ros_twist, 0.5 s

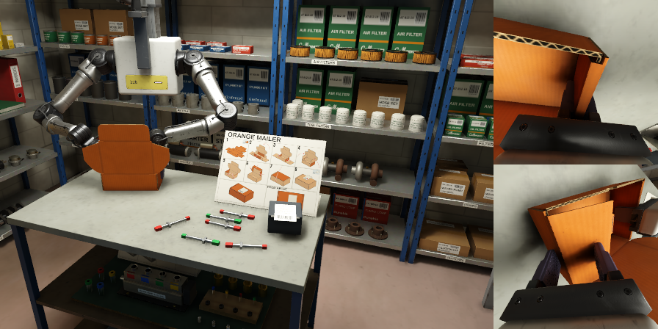R 445 -97 96, -4 61 -79, -5 79 62, 58. L 433 121 42, 0 0 -100, -6 100 0, 9. Base. Camera 1986 533 759, -92 -1 -39, -2 100 2

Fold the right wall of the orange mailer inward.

right_twist: {linear: {x: -0.001, y: -0.008, z: -0.023}, angular: {x: -0.41, y: -0.01, z: 0.00}}
right_gripper: {position: 0.040}
left_twist: {linear: {x: 0.001, y: -0.001, z: -0.001}, angular: {x: 0.00, y: 0.00, z: 0.00}}
left_gripper: {position: 0.008}
cmd_vel: {linear: {x: 0.000, y: 0.000}, angular: {z: 0.000}}
